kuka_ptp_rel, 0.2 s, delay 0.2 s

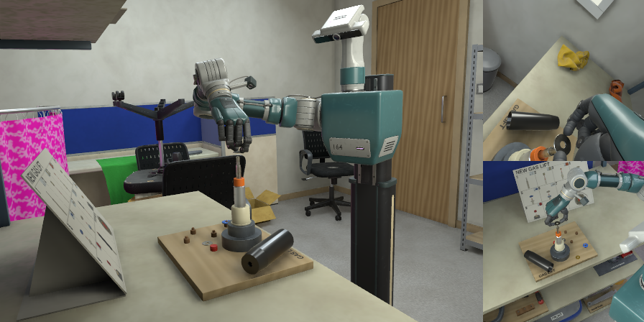R joints 102 44 -83 97 110 -68 -16, 530 -40 245, 0 1 -100, 34 94 1, 12, tips 18 28 107, 18 65 108, 6 44 64, -10 42 58, -22 41 52. Torso joints 655. Camera 1146 587 384, -70 -70 -17, -70 71 -5

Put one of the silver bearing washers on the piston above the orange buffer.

PTP_REL {A1 -0.32, A2 0.09, A3 -0.07, A4 0.06, A5 -0.19, A6 0.22, A7 -0.16}
GRIP(0.0)
